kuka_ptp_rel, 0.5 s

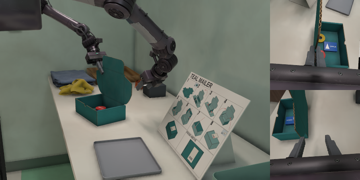R joints 73 47 -111 62 -34 49 30, 540 -227 181, -1 75 -67, 100 0 -2, 50. L joints 70 46 -103 86 -31 26 43, 495 73 202, -1 -74 -67, -100 0 2, 2. Torso joints 923. Base. Camera -248 -1268 535, 56 78 -27, 82 -58 1

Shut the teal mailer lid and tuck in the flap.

R: PTP_REL {A1 -2.93, A2 6.55, A3 4.56, A4 16.63, A5 1.99, A6 -12.10, A7 2.80}
L: PTP_REL {A1 0.00, A2 -0.01, A3 -0.01, A4 -0.07, A5 0.00, A6 0.08, A7 -0.02}
L: GRIP(0.0)
